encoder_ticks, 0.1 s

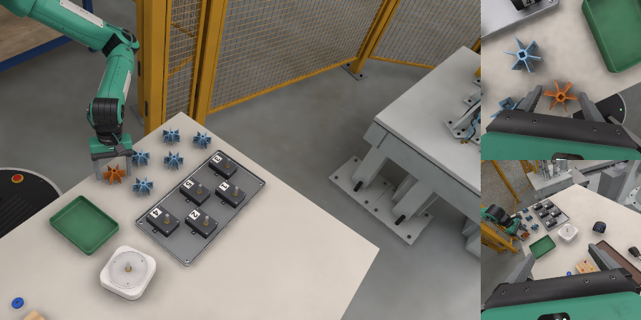R joints 36 45 -6 113 -95 85 -18, 594 -276 1154, 44 67 -59, 83 -56 -2, 110. L joints 42 39 -57 111 -128 86 15, 543 149 869, 19 -18 -96, -68 -73 1, 76. Torso joints 684. Camera 1060 -387 1851, -18 63 -76, 86 47 18
2459,2557,1977,3331,963,3014,1839,110,2527,2493,1400,3316,597,3024,2222,76,684

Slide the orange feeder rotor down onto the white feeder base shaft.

2459,2557,1977,3331,963,3014,1839,110,2528,2494,1400,3316,598,3025,2221,36,684
